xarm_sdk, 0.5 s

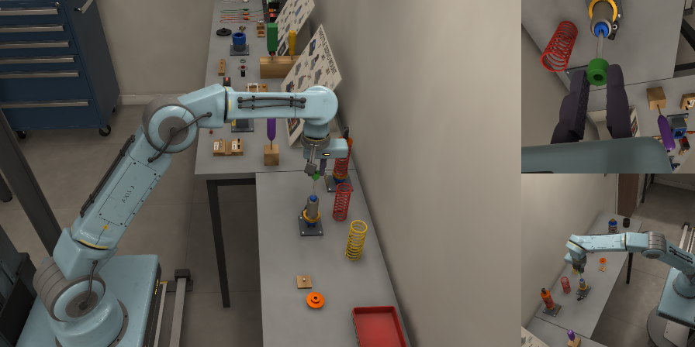R 602 275 214, 0 0 -100, -100 0 0, 18. Camera 461 -516 918, 1 74 -67, 100 -2 -1
arm.set_servo_cartesian([601.7, 275.3, 213.6, -179.8, -0.2, -90.1])
arm.set_gripper_position(210)

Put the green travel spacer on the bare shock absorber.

arm.set_servo_cartesian([601.7, 275.2, 165.8, -179.8, -0.2, -90.1])
arm.set_gripper_position(0)
